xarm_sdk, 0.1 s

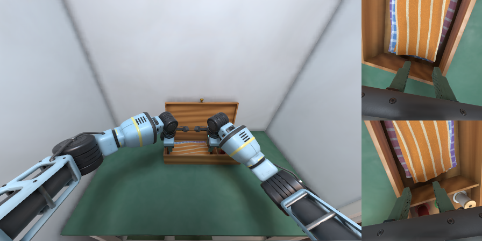R 561 -165 111, 18 0 -98, 98 -1 18, 42. L 560 55 114, 19 0 -98, -98 1 -19, 42. Base. Head 0 38. Camera 109 0 648, 79 0 -62, 0 -100 0
right.set_servo_cartesian([561.3, -165.3, 111.1, 169.6, 0.1, 89.4])
right.set_gripper_position(325)
left.set_servo_cartesian([560.0, 55.1, 114.1, -169.1, 0.1, -90.5])
left.set_gripper_position(325)
base.move(0.0, 0.0, 0.0)
head.move(-0.1, 38.0)

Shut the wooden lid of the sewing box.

right.set_servo_cartesian([563.0, -165.2, 119.1, 168.1, 0.7, 91.4])
right.set_gripper_position(348)
left.set_servo_cartesian([558.9, 55.1, 117.1, -168.6, 0.1, -90.5])
left.set_gripper_position(348)
head.move(-0.2, 38.0)
